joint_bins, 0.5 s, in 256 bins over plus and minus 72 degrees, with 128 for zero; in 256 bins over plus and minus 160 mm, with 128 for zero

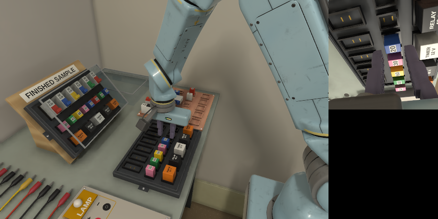R joints -3 30 -25 124 16 36 39, 452 -114 924, 0 1 -100, -100 -3 0, 26. Torso joints 532. Base. Camera 265 350 1351, 30 -77 -57, -93 -37 1

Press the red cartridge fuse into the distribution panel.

151 134 128 112 122 140 108 102 128 128 128 128
